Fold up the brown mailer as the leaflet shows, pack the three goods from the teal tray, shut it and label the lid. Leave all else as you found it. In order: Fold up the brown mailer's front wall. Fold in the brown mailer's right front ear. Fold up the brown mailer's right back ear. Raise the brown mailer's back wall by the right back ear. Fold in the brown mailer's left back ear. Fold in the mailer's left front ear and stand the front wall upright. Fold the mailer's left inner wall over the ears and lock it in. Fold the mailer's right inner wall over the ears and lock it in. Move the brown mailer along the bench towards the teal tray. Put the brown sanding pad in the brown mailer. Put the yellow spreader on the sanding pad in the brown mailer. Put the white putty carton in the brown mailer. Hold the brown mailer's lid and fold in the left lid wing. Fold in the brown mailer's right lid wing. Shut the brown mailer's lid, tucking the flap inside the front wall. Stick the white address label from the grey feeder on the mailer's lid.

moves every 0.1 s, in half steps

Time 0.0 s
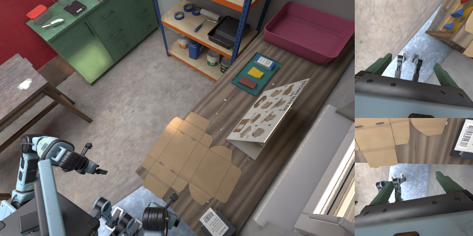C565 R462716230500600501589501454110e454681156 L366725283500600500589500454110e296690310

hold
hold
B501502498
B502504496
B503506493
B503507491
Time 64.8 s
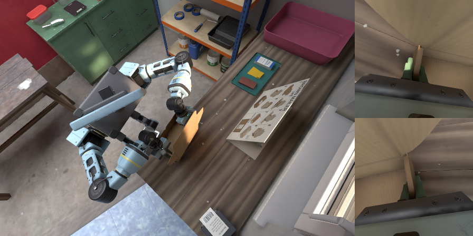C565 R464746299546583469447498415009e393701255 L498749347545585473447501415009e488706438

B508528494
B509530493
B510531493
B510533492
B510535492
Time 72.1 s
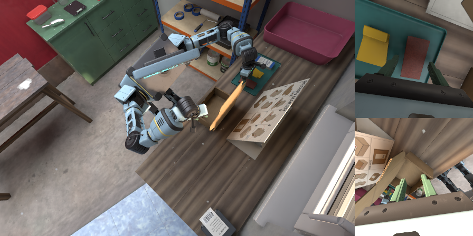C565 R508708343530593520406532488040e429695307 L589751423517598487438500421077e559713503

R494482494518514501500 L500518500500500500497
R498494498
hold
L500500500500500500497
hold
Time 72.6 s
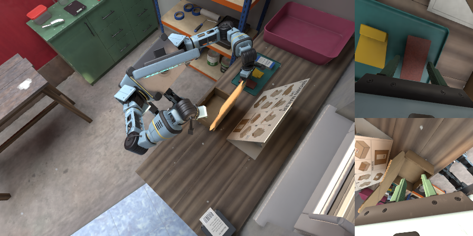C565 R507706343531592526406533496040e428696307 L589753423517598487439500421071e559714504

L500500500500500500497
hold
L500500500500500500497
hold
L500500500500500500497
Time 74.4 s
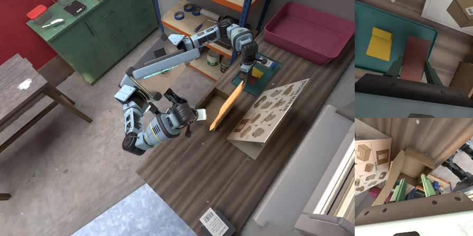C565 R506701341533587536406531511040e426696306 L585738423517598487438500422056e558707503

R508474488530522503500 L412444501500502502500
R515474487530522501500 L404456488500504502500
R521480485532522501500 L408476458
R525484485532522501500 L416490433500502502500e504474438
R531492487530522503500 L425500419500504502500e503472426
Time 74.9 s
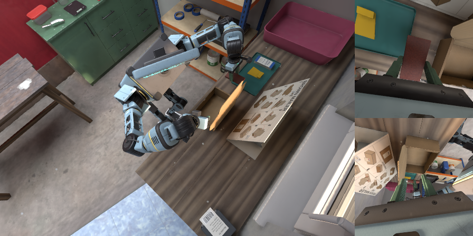C565 R510695338540576551410523536040e425698305 L563729418516598487436500423056e558700496

R532494489530522503500 L427502415e499474414
R532496491530522501500 L425502413500502502500e495476410
R530498489530522501500 L427502415e489478410
R530496489530522501500 L427502415e484480407
R530498489528520501500 L429502415e478482407
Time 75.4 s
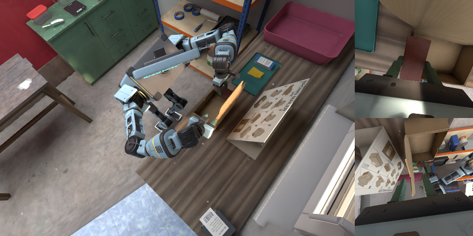C565 R518693335550561562419507558040e427703304 L544729395516598487435500424056e556694472

R518498495518514501500 L427500415e472484407
R506500498 L429502417e465486409
L429502417500502502500e459488410
L435502421e455490416
L458502450
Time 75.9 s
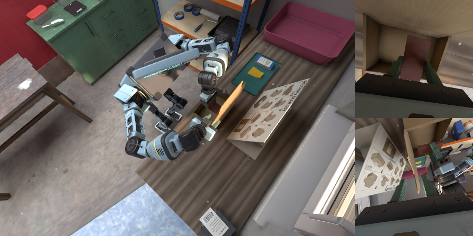C565 R522693334554555564424499565040e427704303 L523730370516598487435501424056e545690446

hold
hold
L502498502498500500500
L500506500
L506538500
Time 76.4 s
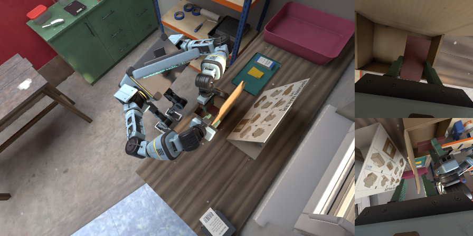C565 R522693334554555564424499565040e427704303 L521730368516598486435500424056e544690444

L510572500500498500500
L510586498
L506584496500498500500e514538497
L504568496e508526496
L504548498500498500513
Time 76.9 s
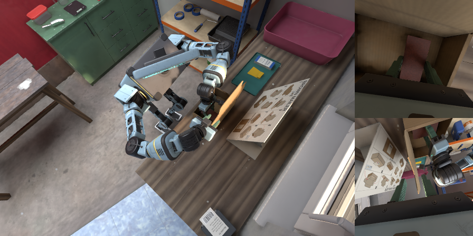C565 R522693334554555564424499565040e427704303 L523751367516598487436500423056e549700444

L502526498
hold
L500500500
hold
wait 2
L498456502
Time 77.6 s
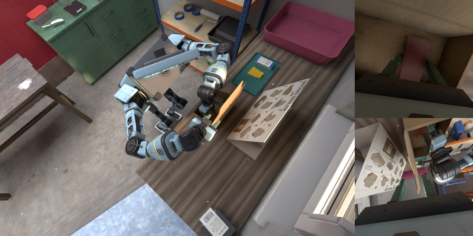C565 R522693334554555564424499565040e427704303 L523754367516598487436500423069e549701444

L496412506
L496394510
L503404516e487452518
L531428535500502500500e504466540
L556460556500502500520e526490563
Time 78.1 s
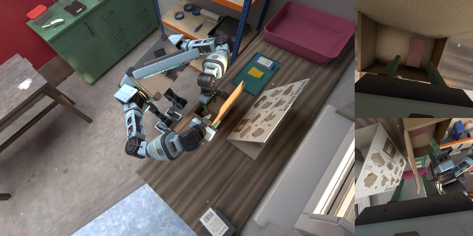C565 R522693334554555564424499565040e427704303 L524731370516598487436500423069e547690449

L572484567500502500500e535506575
L577496571500504500500e535512581
L577502573
L575502573500502498500
L575500571500502498500
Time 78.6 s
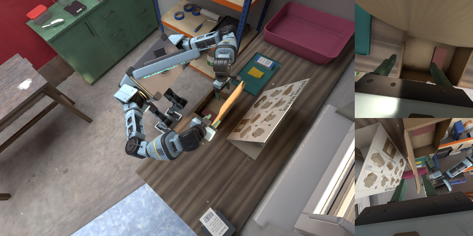C565 R522693334554555564424499565040e427704303 L545728391515598486434499425089e556694471

L575500573502504498500e513516577
L577500573e509518576
L577500573500502498500e505518574
L577500571500502500500
L577500571502504500500
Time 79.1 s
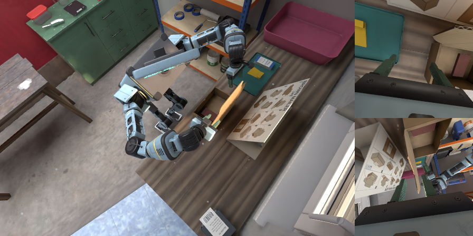C565 R522693334554555564424499565040e427704303 L564728409515598485432500427089e558700492

L577502571502504498500
L579502569
L582502565500502498500e494514542
L584508563e493508538
L584518559500502498500
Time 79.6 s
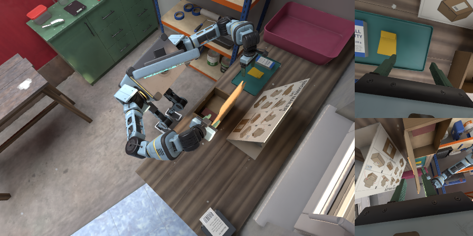C565 R522693334554555564424499565040e427704303 L588729429514598485429500429089e557705505

L582528559
L580536559
L574534553
L545522532
L514508511
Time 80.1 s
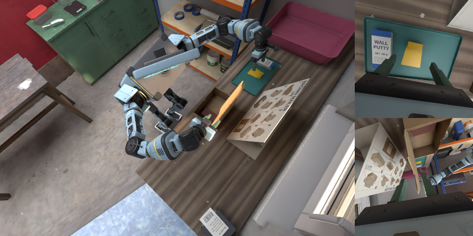C565 R522693334554555564424499565040e427704303 L607737443514598485429499430089e557710510

R498500500
hold
L502502496502500500497
L515522483
L527542469500500500497
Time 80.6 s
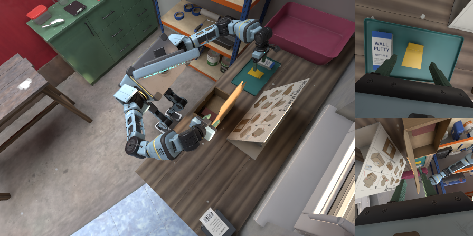C565 R522693334554555564424500565040e427704303 L608738441515598485429500430086e557711509

L527554469500498500500e507510474
L521556477500498500497
L510546488
L504536496500500500497
L500520498
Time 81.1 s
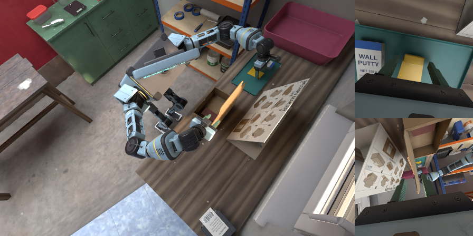C565 R522693334554555564424499565040e427704303 L613751436514598486429500429077e559714505

hold
hold
L500498502500500498497
hold
L500500500500500500497
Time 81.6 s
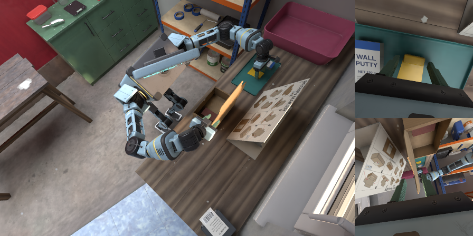C565 R522693334554555564424499565040e426704303 L612753436515598486429500429074e559715505

hold
L500500500500500500497
hold
L500500500500500500497
hold
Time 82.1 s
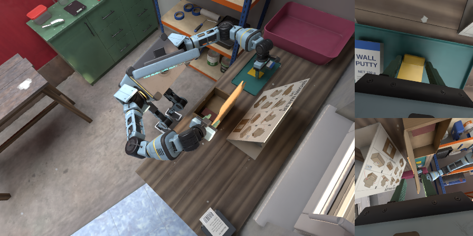C565 R522693334554555564424499565040e426704303 L613753436515598485429500429065e559715505

L500500500500500500497
hold
L500500500500500500497
hold
L500500500500500500497
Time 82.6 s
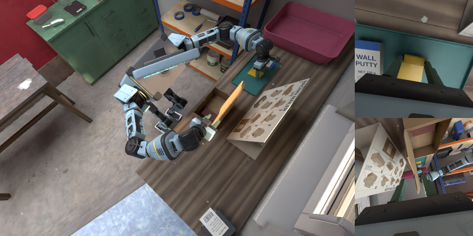C565 R522693334554555564424499565040e427704303 L613753436515598485429500429059e559715505

hold
L500500500500500500497
hold
L500500500500500500497
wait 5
L502500502
hold
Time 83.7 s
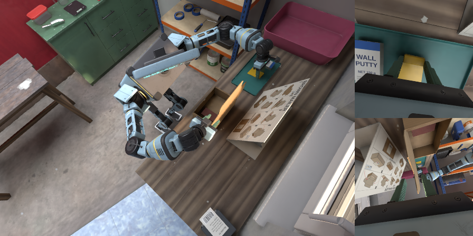C565 R522693334554555564424499565040e427704303 L613753436515598485429500429053e559715505

hold
hold
L496454498
L490412496
L465406483e497460486
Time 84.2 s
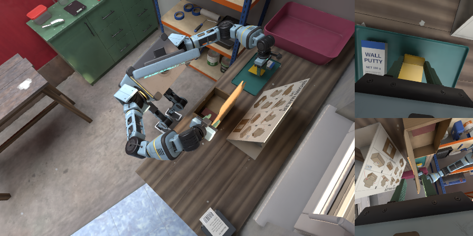C565 R522693334554555564424499565040e427704303 L612743436515598485429500429053e559712504

L439426470500498502500e494464492
L423442463500496502500e494470494
L414456459500496502500e496478492
L406472456500496500500e498484490
L404486452498496500500e498486490
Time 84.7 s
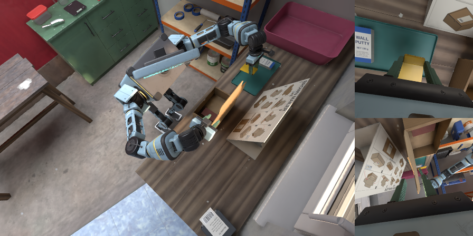C565 R522693334554555564424499565040e427704303 L591728426516598486432501427053e558704501

L406498446500496502500e501486478
L410502441e503486462
L417504431500498502500e504486448
L427504423498496502500e502484436
L429502417e499480426
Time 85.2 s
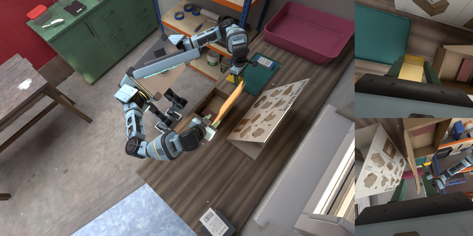C565 R522693334554555564424499565040e427704303 L568729409516598487434501425053e559700490

L429502415500498502500e495480420
L431502417e491484416
L431502417e485482415
L429502417e481484419
L429500417e475486415
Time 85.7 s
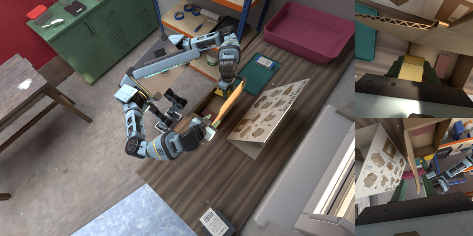C565 R522693334554555564424499565040e427704303 L551729388516598487435501424053e555695467

L429502417500500502500e469488413
L431502417e463490415
L431502419e459494416
L435502423e455494420
L460500452e470494455
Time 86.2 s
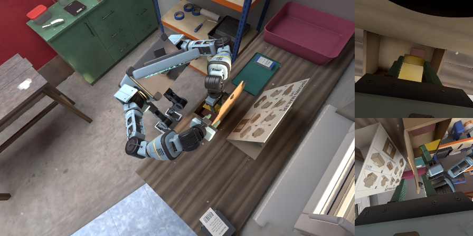C565 R522693334554555564424499565040e427704303 L532730366516598487435501424053e545692443

hold
hold
hold
hold
hold
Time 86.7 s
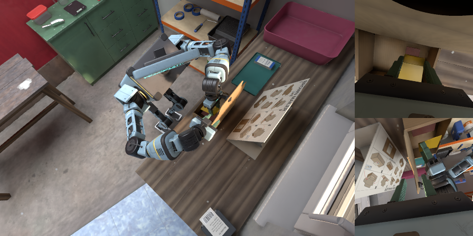C565 R522693334554555564424499565040e427704303 L529730362516598487435500424053e543692441

L500532502
L500566502
L502578500
L504572496
L504558496500498500500e510526500
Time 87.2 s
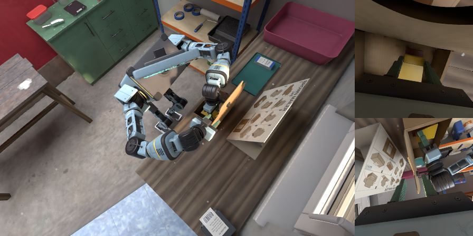C565 R522693334554555564424499565040e427704303 L529745362516598487435501424053e547700441

L502542498500498500513e506514502
L500522500
hold
hold
hold
hold
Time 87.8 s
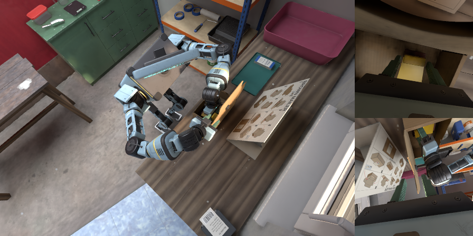C565 R522693334554555564424499565040e427704303 L529751362516598487436501423066e548702441

L498456502
L498412506
L501398516
L513412529e495454528
L536446549
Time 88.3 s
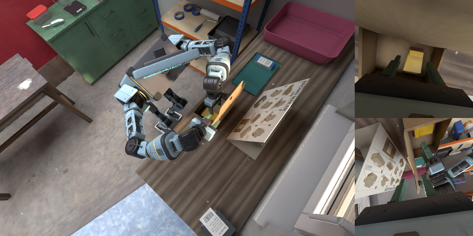C565 R522693334554555564424499565040e427704303 L531729366516598487436500423066e546693444

L557478570
L569496581
L569498579500502500522e535510585
L565500579e529510587
L565500579500500498500e525516585
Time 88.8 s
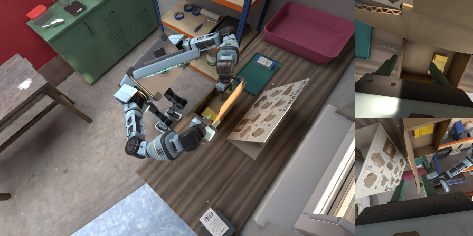C565 R522693334554555564424499565040e427704303 L549728388516598486435500424089e555694467

L567500579e519518581
L569500581e515520583
L567500579e509518578
L569500581e503514578
L567502581502502498500
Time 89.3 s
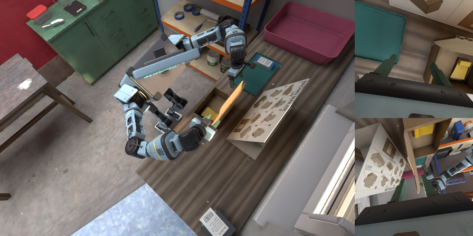C565 R522693334554555564424499565040e427704303 L567728410516598486435500424088e558699489

L569500579
L571500575
L575500573
L577500571e492512546
L580500567e493508536
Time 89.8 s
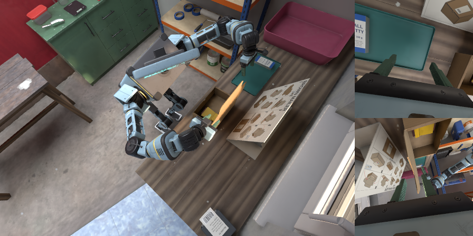C565 R522693334554555564424499565040e426704303 L585728428515598486434500425088e557704505

L582500567500500498500e493510532
L580502567e495510524
L578502567502500498500e495506518
L578506567
L580516567
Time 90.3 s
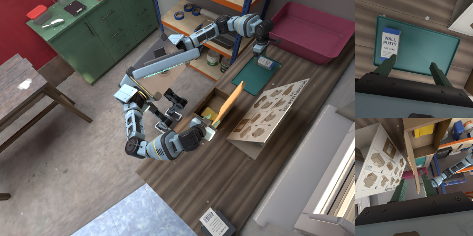C565 R522693334554555564424499565040e426704303 L609729449515598486434500425088e556707511

L578524565
L578528565
L570528559
L543518536
L514506511
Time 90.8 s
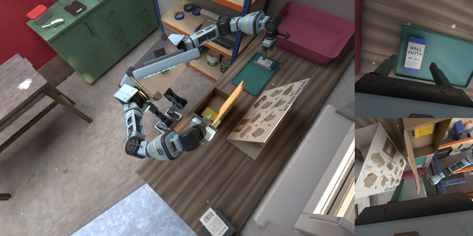C565 R522693334554555564424499565040e427704303 L625735462515598486434499425088e557710510

hold
hold
hold
hold
L498526498500500500497e498506510
L496554496500498500500e495516520
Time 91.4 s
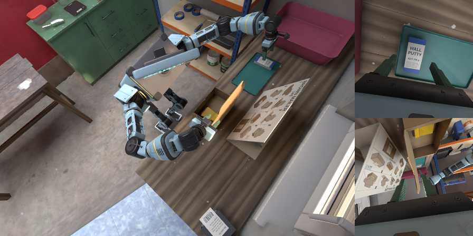C565 R522693334554555564424499565040e427704303 L625735462516598486434500425088e556710511

L498564498500496500500
L498558498500498500497
L498546498
L500534500500500500497
L500518500
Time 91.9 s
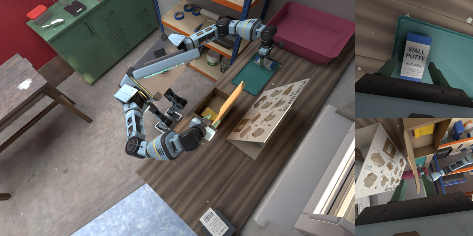C565 R522693334554555564424499565040e427704303 L624751461516598486435500424079e556716515

L500506500500500500497
hold
L500498500500500500497
hold
L500500500500500500497
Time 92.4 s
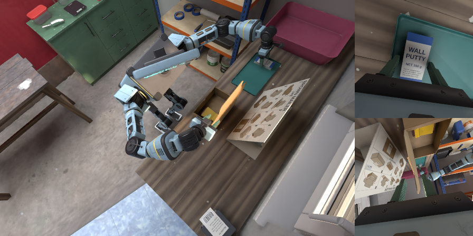C565 R522693334554555564424499565040e427704303 L624752461516598487435500424073e556716515

hold
L500500500500500500497
hold
L500500500500500500497
hold
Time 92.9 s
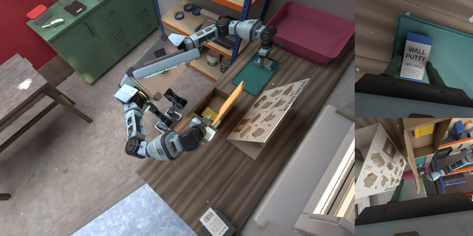C565 R522693334554555564424499565040e427704303 L624752461516598487435500424064e556716515

L500500500500500500497
hold
L500500500500500500497
hold
L500500500500500500497
hold
